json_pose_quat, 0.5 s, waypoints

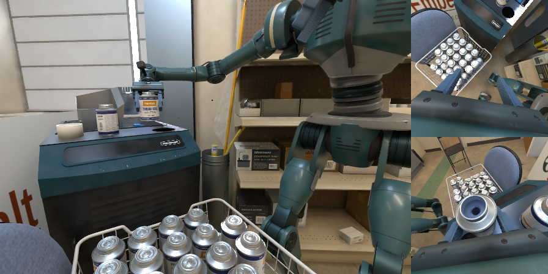R 441 -489 914, 35 70 -63, 89 -45 0, 64. L 351 -25 1066, 16 -48 -86, -95 -31 0, 80. Camera 744 141 941, -65 -73 -20, -74 67 -1
{"right": {"position": [0.441, -0.489, 0.914], "rotation": [0.227, -0.768, -0.473, -0.366], "gripper": 0.064}, "left": {"position": [0.351, -0.025, 1.066], "rotation": [0.155, 0.781, -0.566, 0.213], "gripper": 0.080}}

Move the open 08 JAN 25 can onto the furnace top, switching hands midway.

{"right": {"position": [0.446, -0.569, 0.910], "rotation": [0.179, -0.820, -0.379, -0.389], "gripper": 0.054}, "left": {"rotation": [0.156, 0.781, -0.566, 0.214]}}
